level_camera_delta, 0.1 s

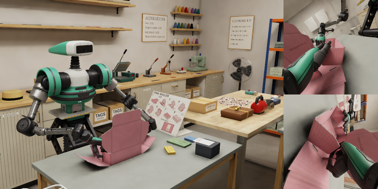R -206 693 1488, 41 84 -35, 71 -5 70, 0, tips 19 36 106, 21 50 107, 7 45 61, -11 43 56, -22 42 51. L -82 702 1702, -46 86 -23, 62 50 61, 30, tips 58 -103 73, 27 -144 97, 4 -153 102, -18 -145 98, -40 -123 85. Base. Camera 726, 0 21 98, 100 -1 0

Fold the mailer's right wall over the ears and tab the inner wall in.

R500501500500500500500t502507496i500493495m500500501r500500500l500500500 L511509490500500499501t501501501i500501501m500500500r500500500l500500500 B500500500
